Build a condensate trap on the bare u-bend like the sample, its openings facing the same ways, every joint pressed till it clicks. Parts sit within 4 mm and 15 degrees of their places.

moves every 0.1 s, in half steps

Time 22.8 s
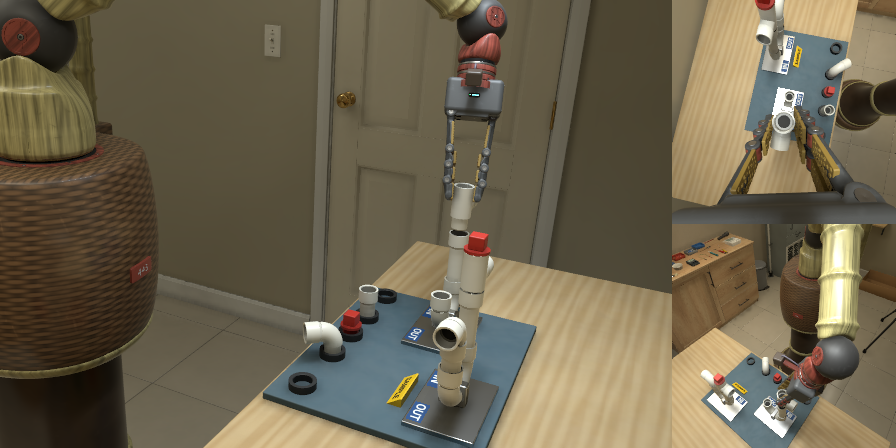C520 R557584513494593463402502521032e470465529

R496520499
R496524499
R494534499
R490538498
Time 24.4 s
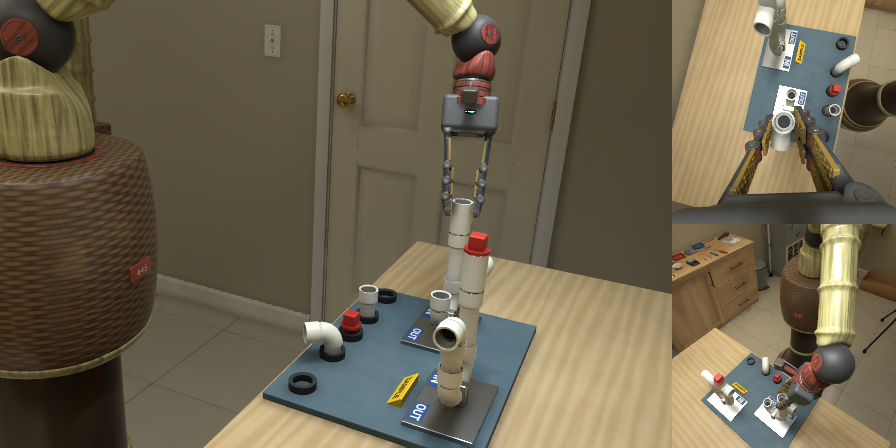C520 R557590513496593463402503520032e472467529

hold
hold
R494490501500500502516
hold
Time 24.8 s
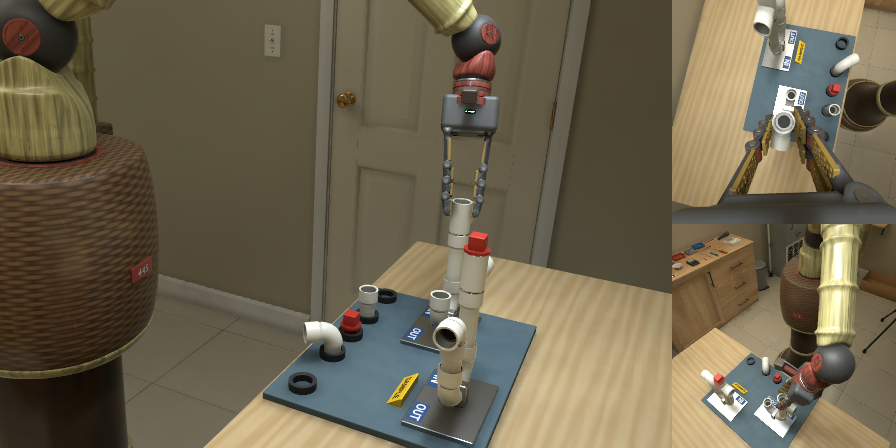C520 R557590513496593463402503520032e471467529

hold
hold
hold
R496500497
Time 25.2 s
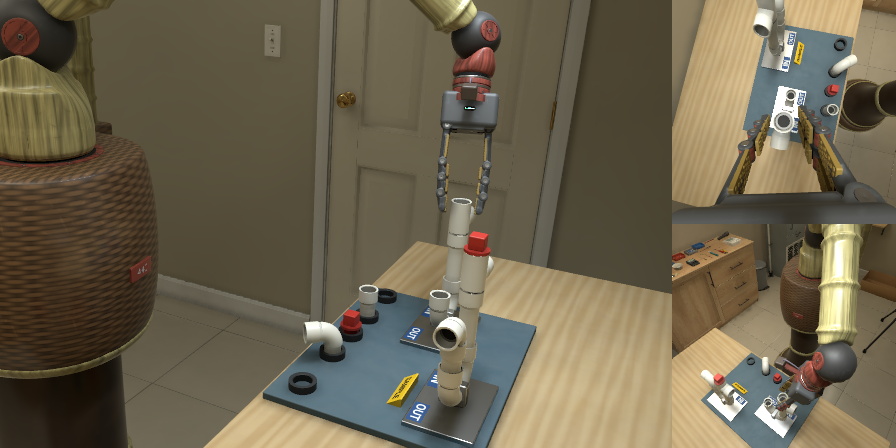C520 R556589513495593463402503520048e471467529

hold
hold
hold
hold
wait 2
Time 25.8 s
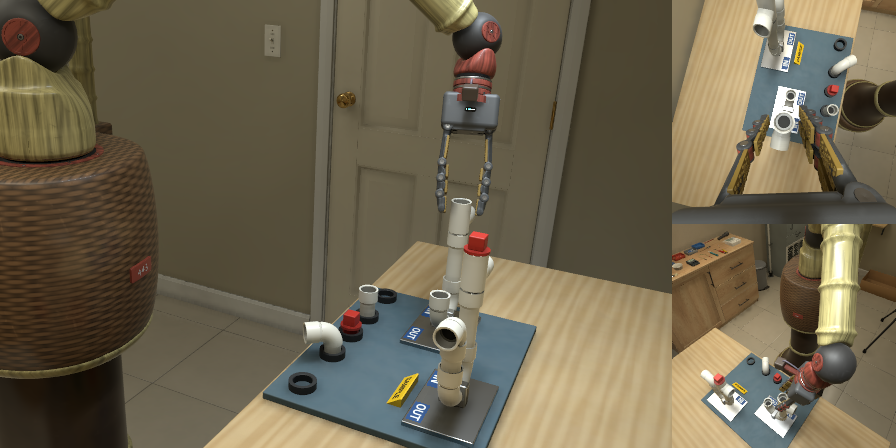C520 R556589513495593463402502520048e471467529

R496496497
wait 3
R497470504
R497442507500498500500
R482420507500490500500
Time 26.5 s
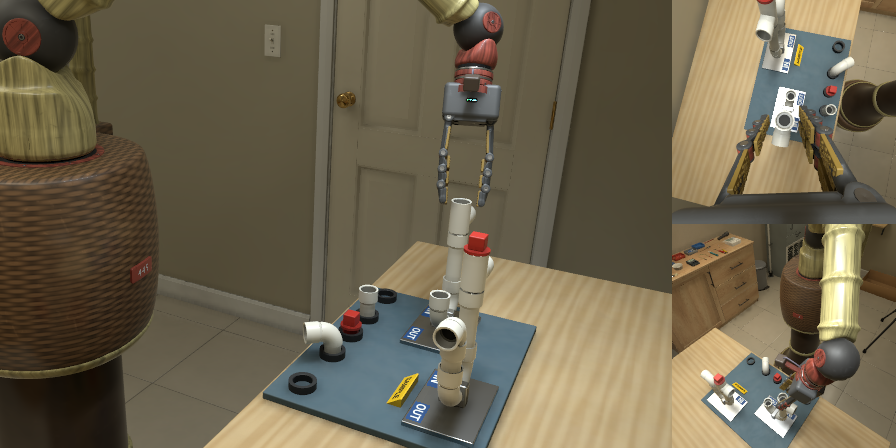C520 R557583514495593463402502519048e469464530

R459420502498480502496
R442442495496470501500
R431476489494464501500
R428502484494464501500
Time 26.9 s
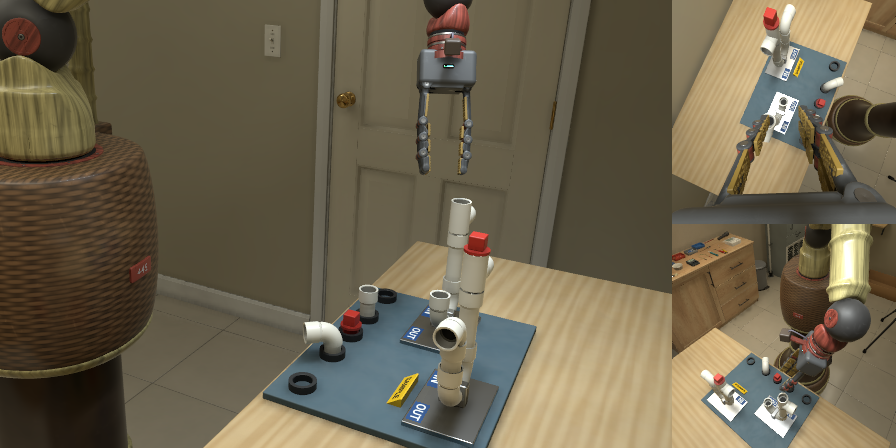C520 R545572513503591460400502499048e456450530

R432510485494464501500
R436518484494462501500
R438526482494462501500
R441536481494462499500
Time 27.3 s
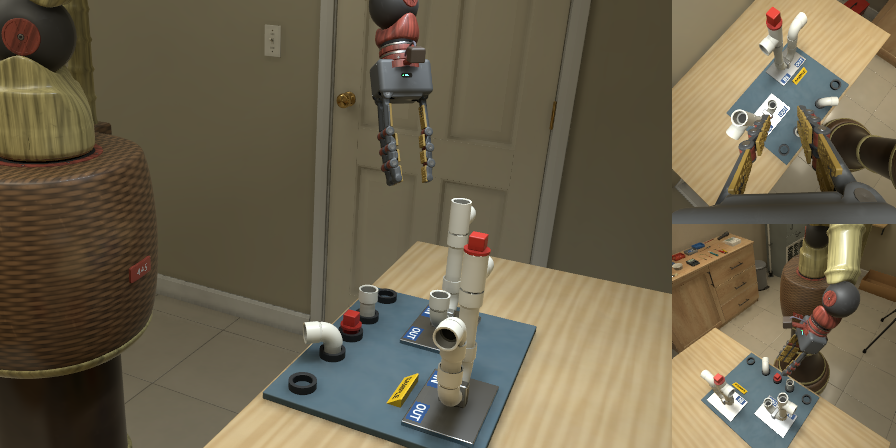C520 R532577510515589458404502471044e446442529

R444544481494462499500
R448552482494464499500
R452558483494464497500
R456566484494462497500
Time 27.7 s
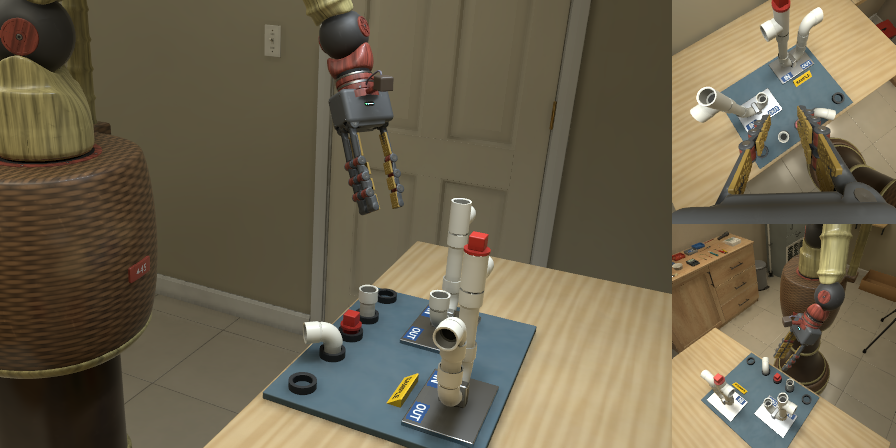C520 R521588506528587459416501445044e442442527

R459570482494462497500
R461576482497462495500
R463580483497462495500
R463582481497462495500
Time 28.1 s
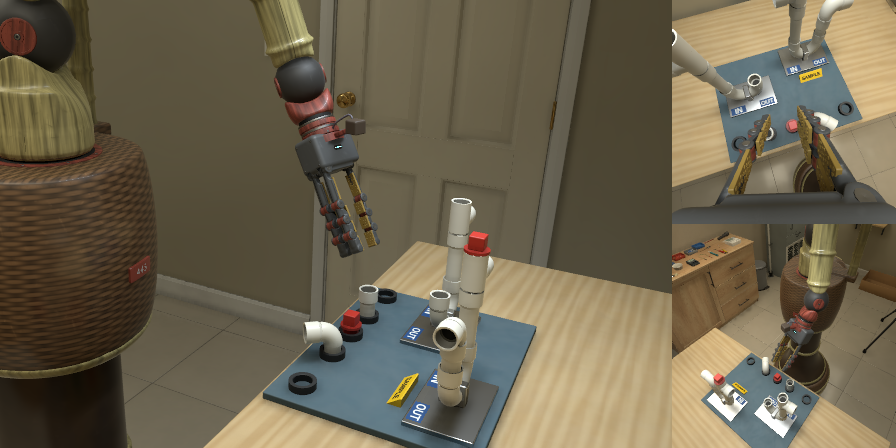C520 R514603503539585465433501426044e441452523

R467580482497464493500
R474566487497470493500
R483546491499480496500
R493522495500490498500
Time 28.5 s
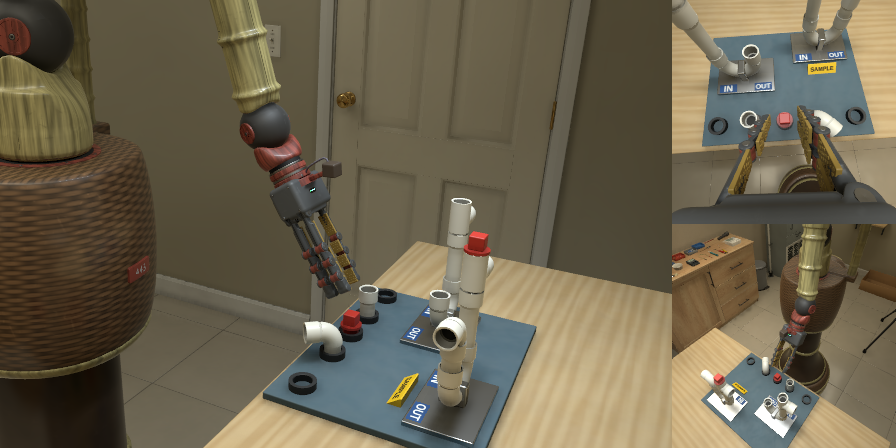C520 R508621500550583474454500411044e435466519

hold
R500496498
hold
hold
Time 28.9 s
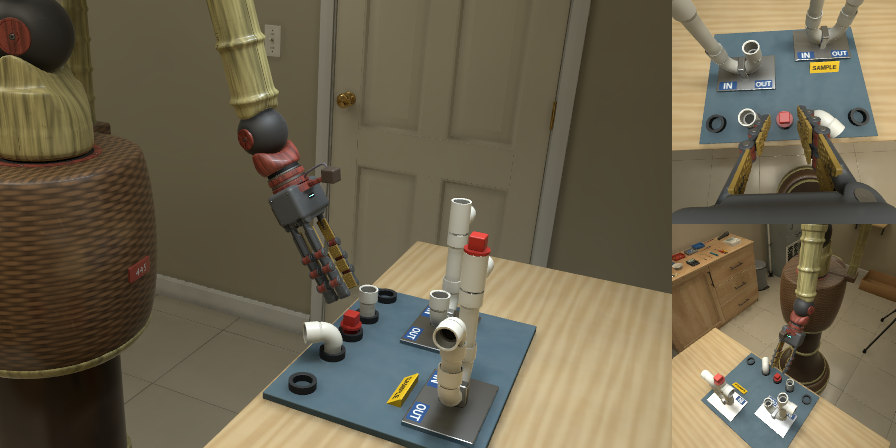C520 R508622500550583475455501411044e435467518

hold
R503520494500500498488
R507542493498500498480
R505552493
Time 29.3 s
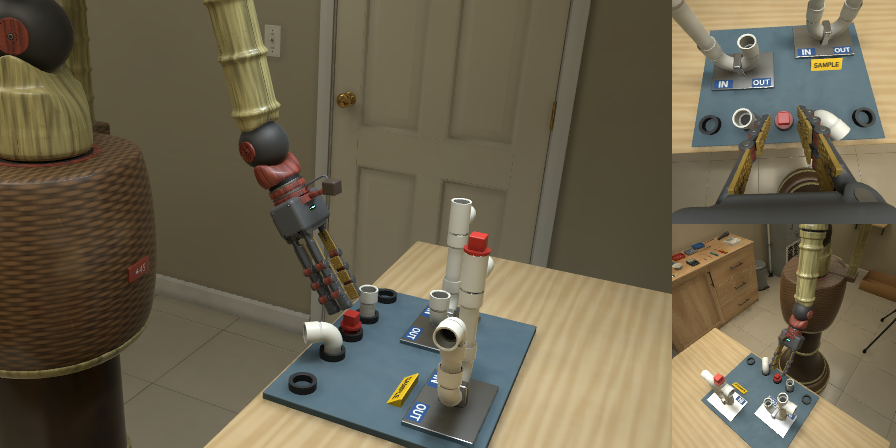C520 R509626499551582475455501411044e437471518

R505544497500500500500
R500524498
hold
hold
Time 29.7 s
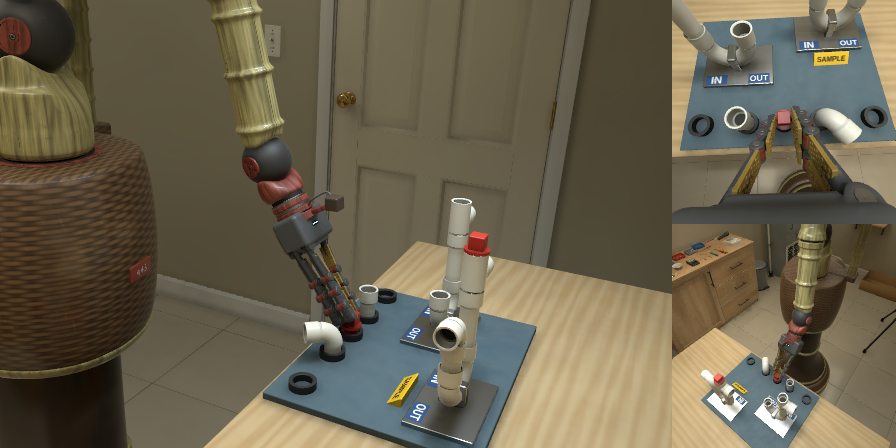C520 R510633499551582475455500411024e440477517

R496496499500500500476
hold
hold
hold
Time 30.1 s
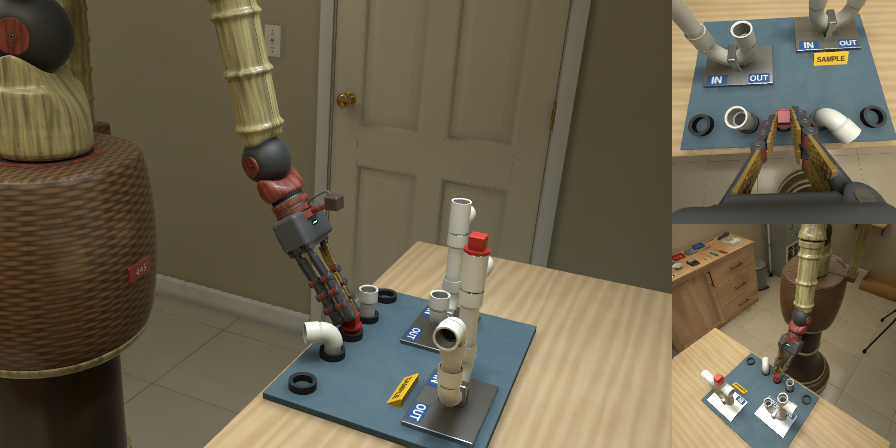C520 R510633499551582475455500411022e441477517

hold
hold
Re464516497
hold
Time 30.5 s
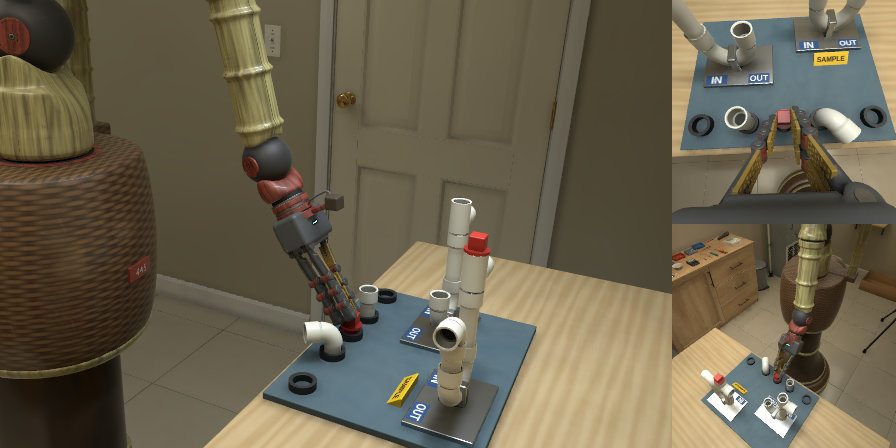C520 R510633499551582474455500411021e440477518

hold
Re474512497
Re474512497
Re474512497
hold
R498494498
R498472498
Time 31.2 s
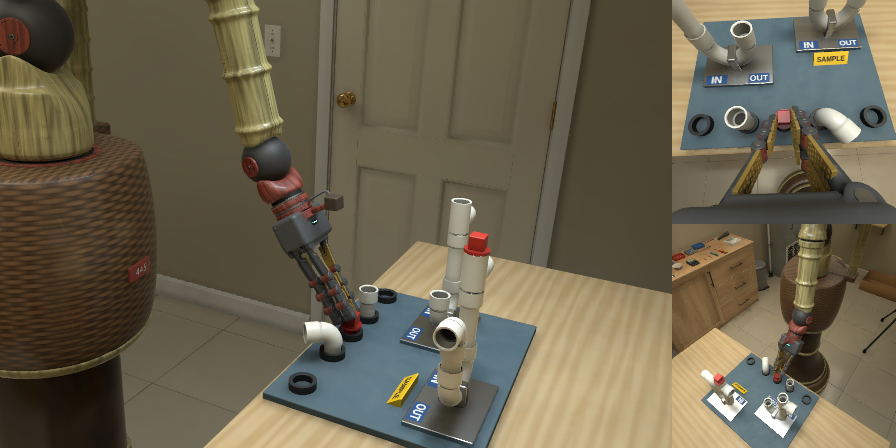C520 R510633499551582475455500411021e439477517

R498444498
R498416500e451444501
R498400500
R502392500
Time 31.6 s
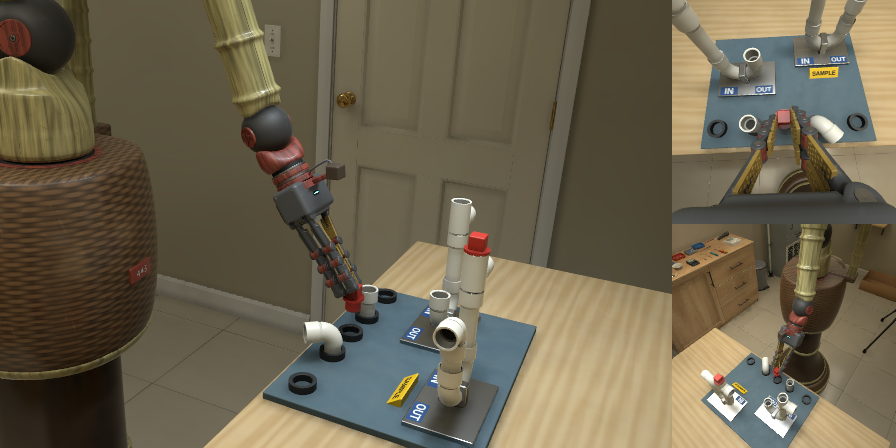C520 R510620499551582475455500411021e429465518

R508390501500498500500
R516392503
R520394504
R529398507
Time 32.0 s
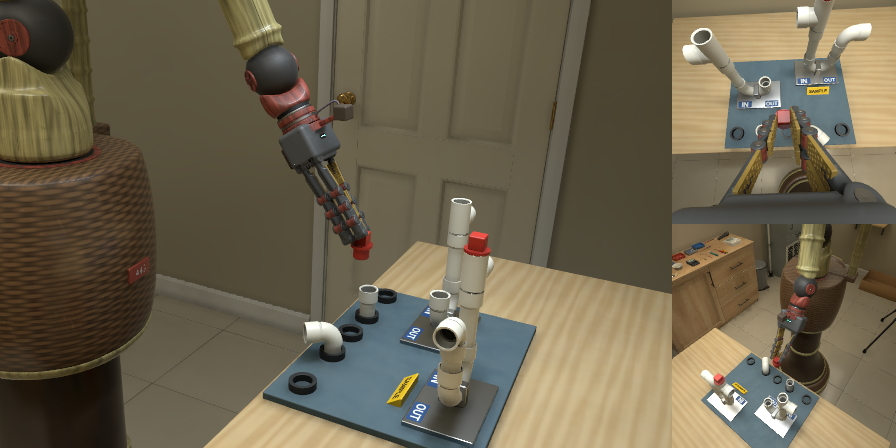C520 R512597499551582475456501410021e423447518

R541402512500498500500
R561420520500496500500
R580440527500494500500
R594456530500494500500
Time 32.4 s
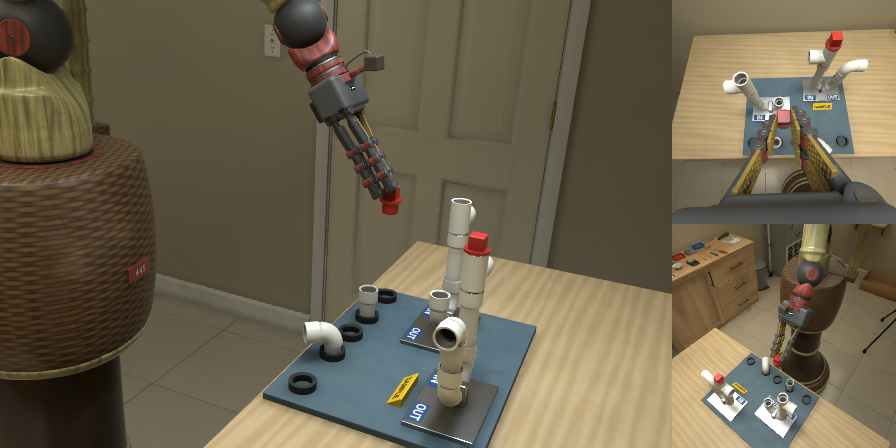C520 R525577504552582477458501409021e428435520

R598462531500494500500
R596468532500494500500
R590472531500494498500
R569486523
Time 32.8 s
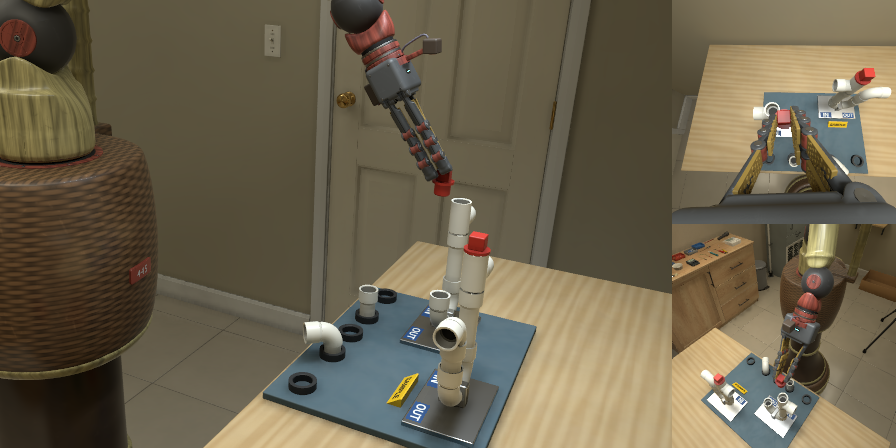C520 R546571511551583479462500408021e440436523

R544498514501496496500
R519502506
hold
hold
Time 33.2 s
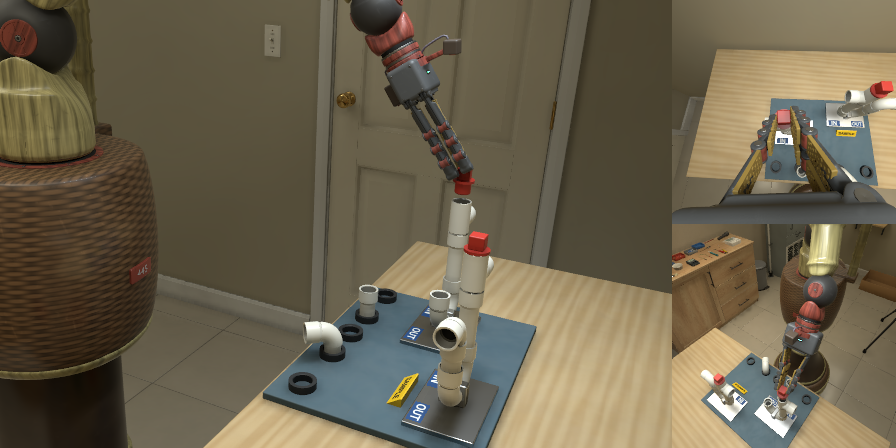C520 R553572513553582480463501407021e443438523

hold
R496508499
R494520499498500500500
R494524499
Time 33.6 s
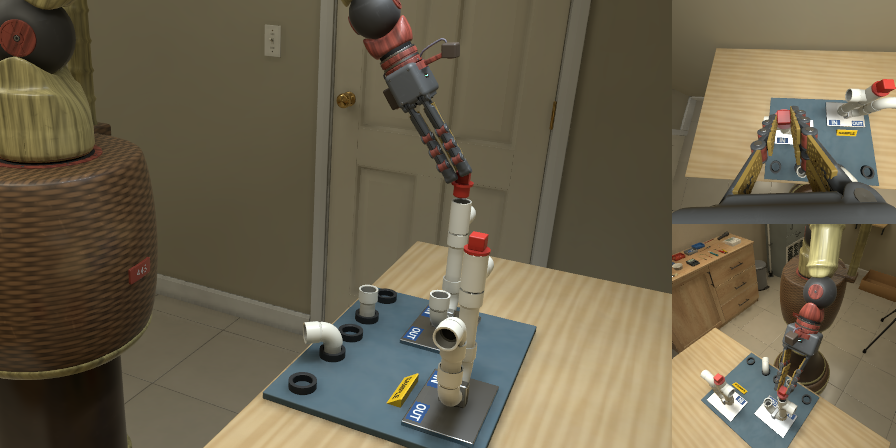C520 R553574513553582479463500407021e445439524

R496520499
R496524497
R494532497
R492536499502500502500
